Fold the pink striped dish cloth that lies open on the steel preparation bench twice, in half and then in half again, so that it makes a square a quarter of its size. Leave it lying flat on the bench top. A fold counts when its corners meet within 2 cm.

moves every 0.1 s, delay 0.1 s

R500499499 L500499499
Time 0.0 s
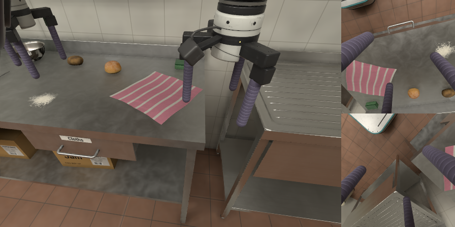C541 R524553320500600500401500515116e604507267 L409553363500600500401500514116e462494280

R500497499 L500496499
R500491499e500492501 L500490499e499492502
R500482498e500483501 L500482498e500483502
R500476498e499478501 L500476498e499479502
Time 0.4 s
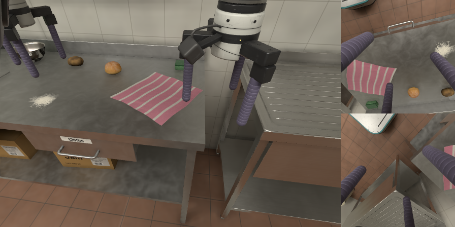C541 R524552320500600500401500515116e604506267 L409553363500600500401500514116e462494279

R500474498e498478501 L500474498e498480502
R500475499e498479501 L500475499e498480502
R500479500e500480501 L500479499e499480502
R501480499e500480502 L500480499e499480502
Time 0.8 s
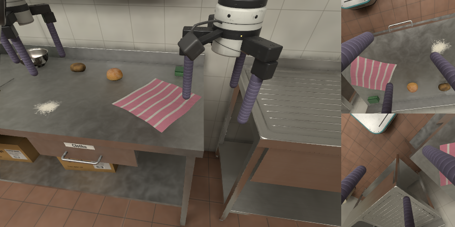C541 R523551320500600500401500515116e604506267 L409551363500600500401500514116e461494280

R501482498e501481502 L500481499e500481503
R500487499e501485503 L500487499e502484504
R500495499
hold
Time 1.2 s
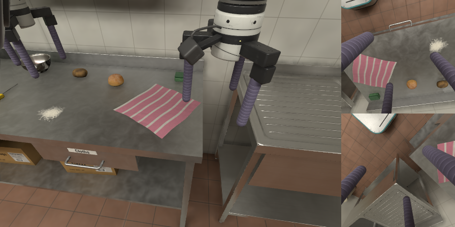C541 R524553320500600500401500515116e604507267 L409554363500600500401500514116e462494280

L501499499
hold
hold
R498504505500505500500 L504504504500502500500
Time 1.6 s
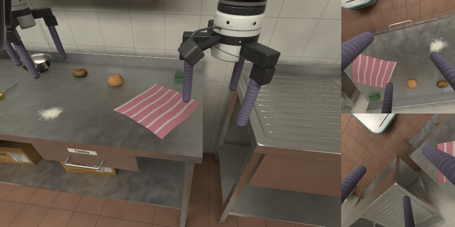C541 R524553320500600500401500515116e604507267 L409553363500600500401500514116e462494280

R495511513500510500500 L508511512500503500500
R492519523500516500500 L514519522500505500500
R489525531500521500495 L518525530500507500495
R487530536501525500500 L521529534500508500500e503516526
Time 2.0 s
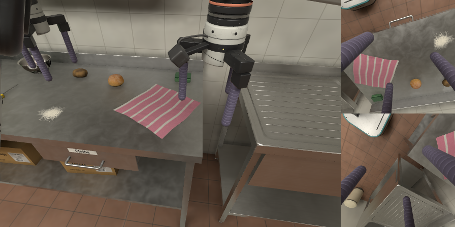C541 R520561330500600499407500537114e600509274 L415561373500600500402500522116e462497286

R486532538501528500495 L524532536501509500493e504519528
R485533538501529500500 L525532537501510500500e502521529
R485533539501528501500 L525532537501510500500e499523530
R485532539501528501500 L524532537501509500500e498525530
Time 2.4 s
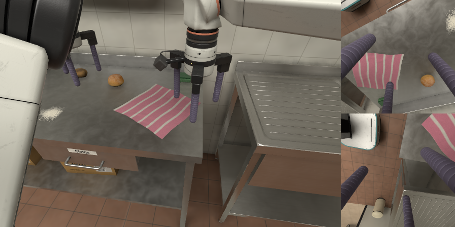C541 R514576347500600499431501573109e591515286 L426576389500600499407500536109e463506298

R486533540501529500496 L524532537501509500496e497528531
R486533539502528500500 L524532537501509500500e496530531
R487533538502527500500 L524533535501509500500e494532530
R487533535501525501500 L522533532501508500500e494535529
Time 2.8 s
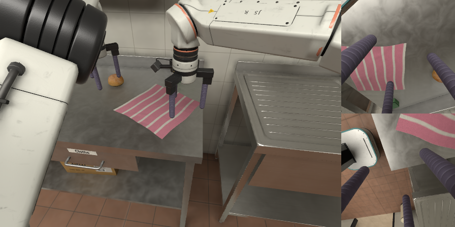C541 R508591365501600500468501595105e579523297 L437591406499600499413500549105e462518310

R488534532501522501500 L520534530501507500500
R490534528501519500500 L518534527501506499500
R491534525501517500500 L516534524501506499500
R492534522501514500500 L513533520501505500500
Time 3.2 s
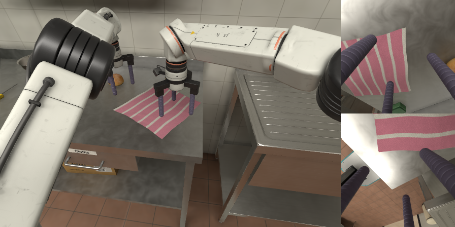C541 R503607378500600499499501600105e569534305 L445607418500600499418501557105e459533321

R494532519502512500500 L512532517501503500500
R496525513501509501500 L510525512501502500500
R498517508501505501500 L506516507501502500500
R499508503 L504506502
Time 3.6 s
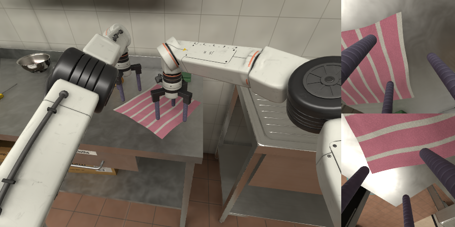C541 R501619385500600500512500599105e564542309 L449619425500600499421500561105e456545326

L502501498
L501498497501500500500
hold
hold
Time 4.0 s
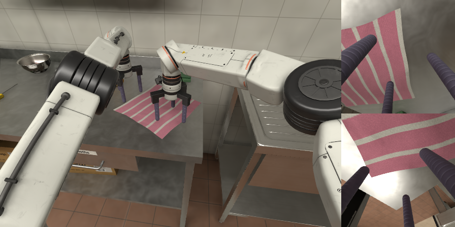C541 R500619385500600500513500599105e564543310 L449619425500600500421500561105e456545326

hold
L500499498
R501498498
R502498497
R502498498
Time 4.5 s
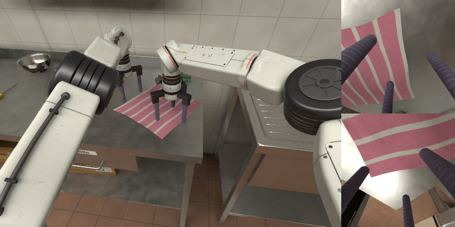C541 R501619385500600500513500599105e564543310 L449619425500600500421500561105e456545326

hold
hold
hold
R500509499 L501509498
R501520499 L501520499
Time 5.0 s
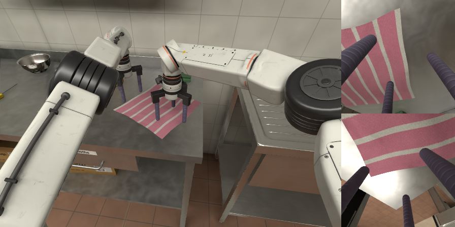C541 R501619385500600501513499599105e564543310 L449620425500600500421500561105e456546327

R501526500500501500500 L501525500
R501525500 L501525500
R500520499 L501520498e502518505
R501514498 L501515497
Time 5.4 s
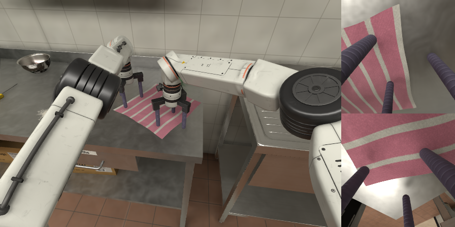C541 R501631385500600500513500599105e564549312 L449631426500600500421500561105e457551328

R501507498 L501507497501500500497
R501505499500500500497 L500507498500500500500
hold
hold
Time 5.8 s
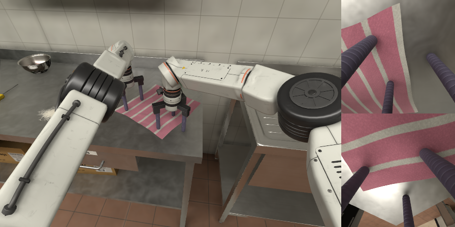C541 R501632386499600501514499599103e564550313 L449632426500600500421500561102e457553329

R500505499
hold
hold
R499503500500500499490 L501505499501500501487
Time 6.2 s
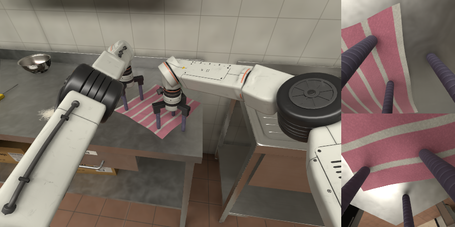C541 R501632387499600501513499599102e564550313 L449632426501600499421501561102e456553330

R498502501500500499490 L502503497501500501474
R498502502500500499490 L503503497
R497502501500500499490 L504503496501500501462
R497502501500500499490 L503503496
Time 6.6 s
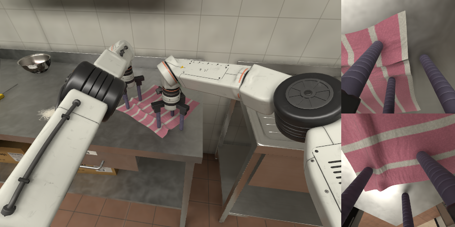C541 R499632387500600501513499599088e562551313 L450632425500600500421500562062e459551328

R498502501500500499490 L502503496501500501487
R498502502500500500490 L503503496
R497502502500500500490 L504503496500499500487
R497502501500500499490 L504503496
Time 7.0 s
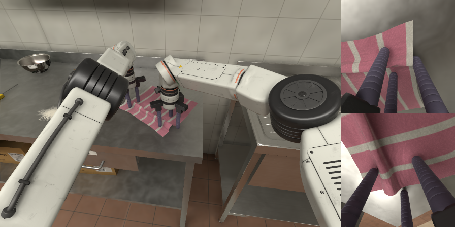C541 R498632388499600501513499599067e560551313 L452632424500600500421500561036e461549327

R497502501500500499490 L503503496500500500490
R498502501500500500490 L503503496500500500490
R498502502500500500490 L503503496500500500490
R497502502500500499490 L504503496500500500490
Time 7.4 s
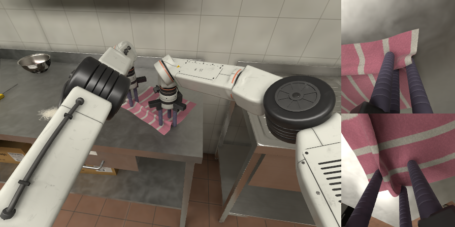C541 R497632389499600501513499599047e558552313 L453632423500600500421500561016e462548326

R497502501500500499490 L504503496500500501492
R499502500499500500490 L503503496500500500492
R501502499499500500490 L501503497500500500500
R501502499500500500490 L501503498500500500495
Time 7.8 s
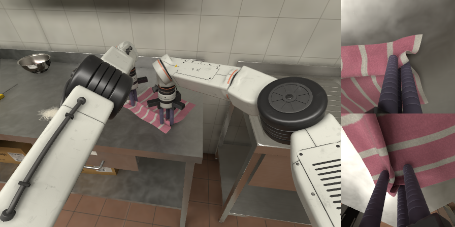C541 R496632390500600500513500599027e557553313 L454632422500600500421500561009e463547326

R500501498500501500490 L501502498500499500495
R500496498500508500490 L500497497500492500500
R499489498500515500491 L500491496500485500500
R498483497500519500494 L501484495500481500500
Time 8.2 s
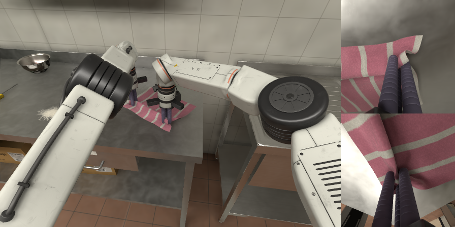C541 R495630389500600500525500597009e557551312 L454631421500600500414500551009e464545324

R497480496500521500495 L501479494500479500500
R498482497500520500495 L501481494500480500500
R499486498500516500495 L500486495500484500500
R500492499500509500500 L500493497500491500500
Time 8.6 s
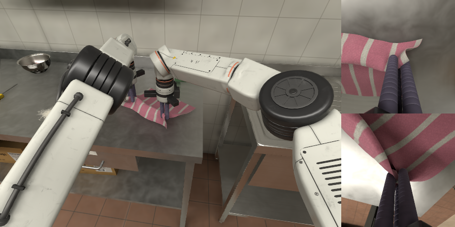C541 R494623389500600501552500586009e555548312 L454623420500600501403500525009e465541323

hold
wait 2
R501499498
hold
L501498498
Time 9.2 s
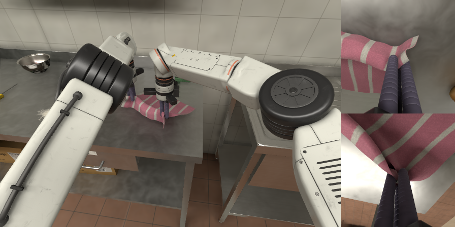C541 R494623389500600500554500584009e555548311 L454623420500600500403500522009e465541322

L502497497
hold
hold
hold
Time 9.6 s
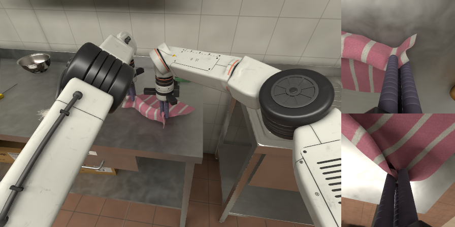C541 R494623389500600500554500584009e555548311 L454623420500600500403500522009e465540322

L500499498
R501496496 L500496495500499500500
R502489491500499500500 L501489488500498500500
R504480486499497500500 L502480480499497501500e511486489
R507472479499495501500 L502471471499495501500e510474483
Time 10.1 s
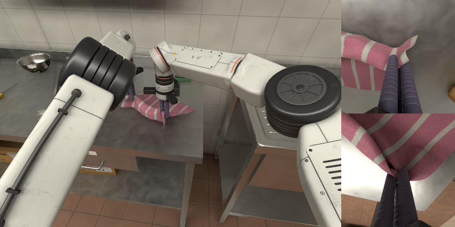C541 R494618386500600500552500586009e558544310 L454619415500600500402500520009e469535318

R508467474498494502500 L502467465498493501500e502464478
R507467471497493502500 L502467460497493502500e494462477
R506471469495492502500 L500470457495493503500e490464476
R505475468493492502500 L499474456493492503500e486468478
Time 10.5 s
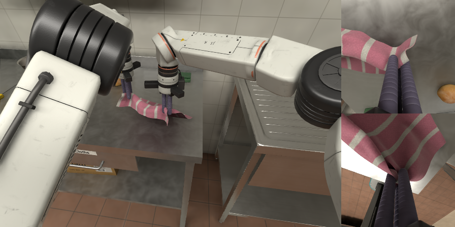C541 R497605374497600496542505591009e567534306 L454605399497600497400497509009e469516306

R506477467492492503500 L500477454492492503500e484471479
R506478465492492503500 L500478453491492503500e490476478
R506478464492492503500 L500478452491492503500e491479478
R506479464492492504500 L501479450491492503500e493481478
